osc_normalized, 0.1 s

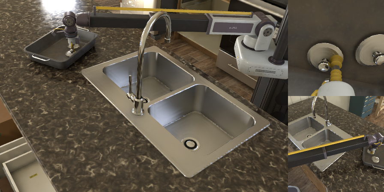R 1098 304 180, 0 0 -100, 27 -96 0, 0. Camera 540 1726 1056, 8 -78 -62, -99 -14 5

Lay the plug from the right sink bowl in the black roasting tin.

[0.000, 0.000, 0.000, 0.000, 0.000, 0.000, -1.00]
